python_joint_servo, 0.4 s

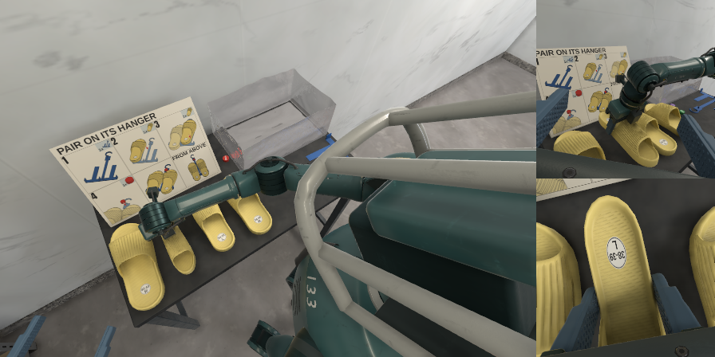R joints 67 -10 -79 53 -136 84 81, 557 76 72, 32 -10 -94, -32 -95 -1, 53. L joints 10 28 37 108 -72 93 -55, 417 323 313, 48 -87 -7, -87 -47 -12, 110. Torso joints 428. Base. Camera 151 150 830, 29 -46 -84, -81 -58 4
right.servo_j([1.167, -0.173, -1.371, 0.921, -2.381, 1.467, 1.417])
right.gripper.move(0.053)
left.servo_j([0.178, 0.488, 0.644, 1.884, -1.262, 1.618, -0.965])
left.gripper.move(0.110)
torso.move(0.428)
base.move(0.000, 0.000, 0.000)

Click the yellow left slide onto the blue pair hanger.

right.servo_j([1.205, 0.027, -1.308, 1.305, -2.333, 1.719, 1.623])
right.gripper.move(0.044)
left.servo_j([0.178, 0.488, 0.644, 1.884, -1.263, 1.618, -0.964])
